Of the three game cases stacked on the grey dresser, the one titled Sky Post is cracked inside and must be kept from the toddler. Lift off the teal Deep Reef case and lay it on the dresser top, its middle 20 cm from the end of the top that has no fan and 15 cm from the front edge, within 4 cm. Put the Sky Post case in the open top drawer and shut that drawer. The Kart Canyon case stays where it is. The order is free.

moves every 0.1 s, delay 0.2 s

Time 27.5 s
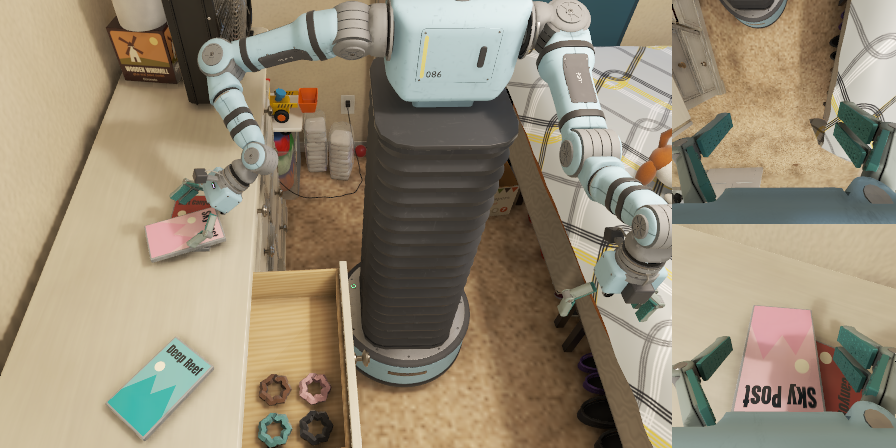C550 R412710431422558474463491592120e436655497 L612693364500600500600500501120e612652421

R502509499
R501505500
hold
hold
R501499500500500500470
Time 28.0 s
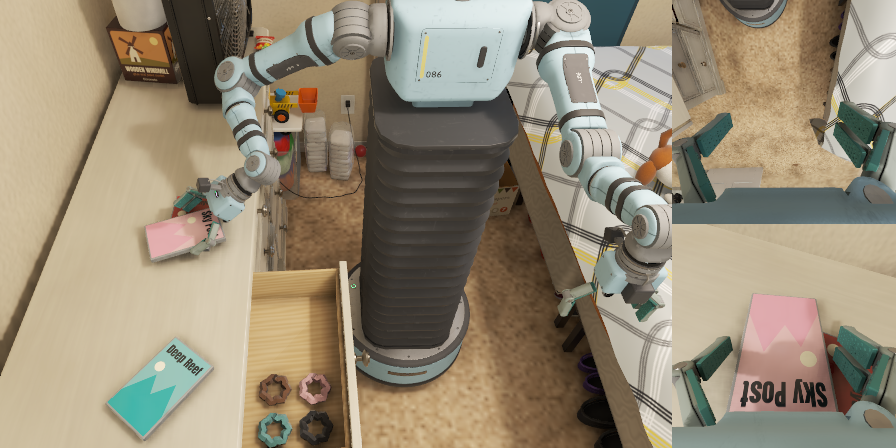C550 R413715431422557475463491593120e441664500 L612693364500600500600500501120e612652421

hold
R500500500
hold
R500500500
R500497500
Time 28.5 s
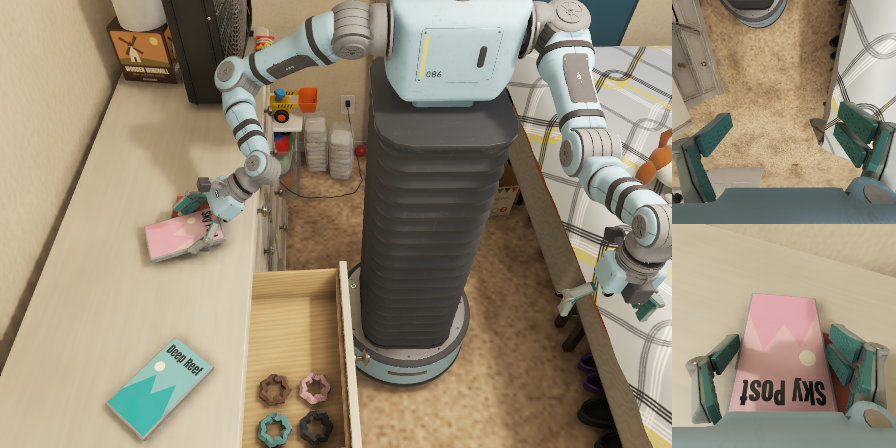C550 R413715431422557475463491593105e441664500 L612693364500600500600500501120e612652421

R500493500
R500487500
R500483500
R499484500
R499489500
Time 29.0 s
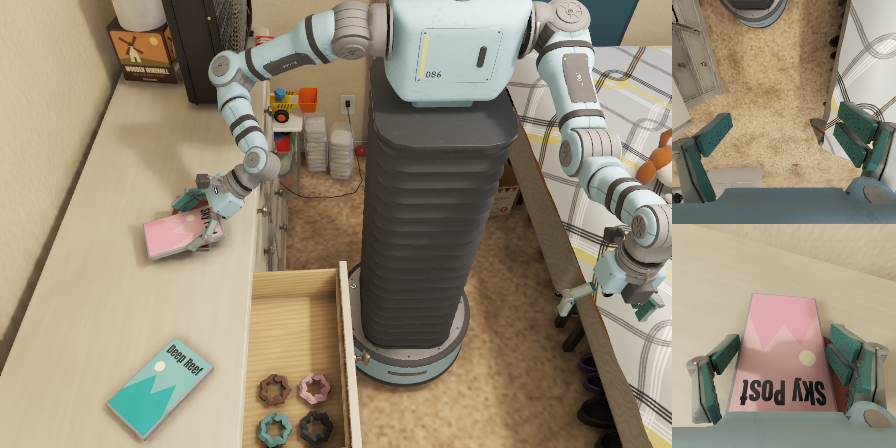C550 R413710431422557474463491592105e437656498 L612693364500600500600500501120e612652421

R500494500
hold
hold
hold
R506499496
R515499491500501499500
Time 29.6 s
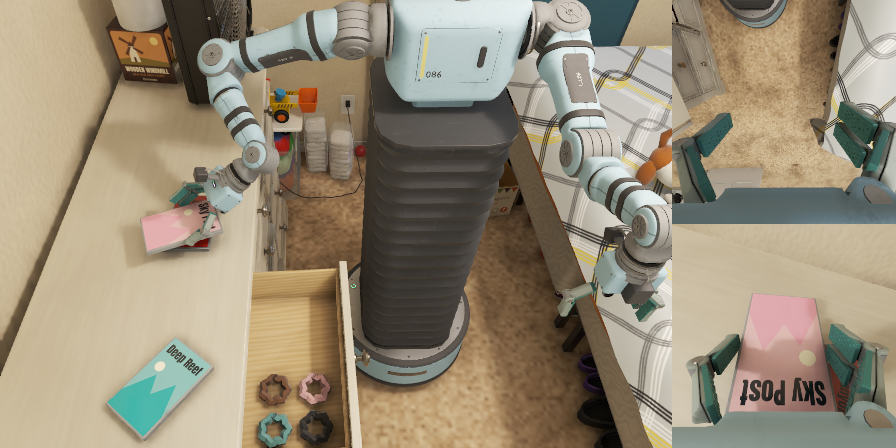C550 R413707431422557475463491593105e435650495 L612693364500600500600500501120e612652421

R528500483501502497500
R539501475501502496500
R547501469501503495500
R549501467500503495500
R551501466500503495500
